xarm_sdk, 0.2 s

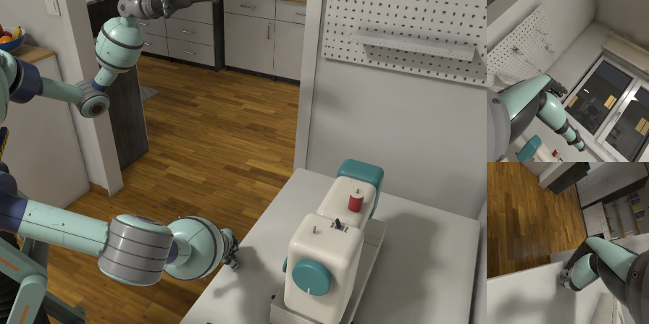R 587 -67 15, 47 -5 -88, 7 100 -1, 6, tips 15 31 124, 15 62 125, 6 44 70, -10 40 62. L 555 174 632, 14 -99 -2, -92 -13 -38, 96, tips 15 12 123, 21 -106 124, 4 -106 125, -13 -107 122. Camera 390 -830 881, 23 79 -57, 96 -28 0
right.set_servo_cartesian([587.0, -66.7, 14.9, -179.1, 28.2, 176.2])
right.set_gripper_position(57)
right.move_thumb(15.1, 31.4, 124.3)
right.move_index(15.3, 62.2, 125.4)
right.move_middle(6.2, 43.5, 70.4)
right.move_ring(-10.1, 40.4, 62.4)
left.set_servo_cartesian([554.9, 174.5, 631.8, -92.6, -67.7, -169.2])
left.set_gripper_position(850)
left.move_thumb(15.0, 12.0, 123.1)
left.move_index(21.1, -105.6, 124.2)
left.move_middle(4.0, -106.2, 125.3)
left.move_ring(-12.6, -106.9, 121.5)

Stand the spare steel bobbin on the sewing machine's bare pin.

right.set_servo_cartesian([587.0, -67.1, 13.7, -178.9, 28.2, 176.3])
right.set_gripper_position(0)
right.move_thumb(15.3, 35.6, 123.2)
right.move_index(15.9, 56.7, 123.9)
right.move_middle(6.2, 43.5, 67.4)
right.move_ring(-10.1, 40.3, 60.2)
left.set_servo_cartesian([555.3, 174.4, 631.6, -92.6, -67.6, -169.3])
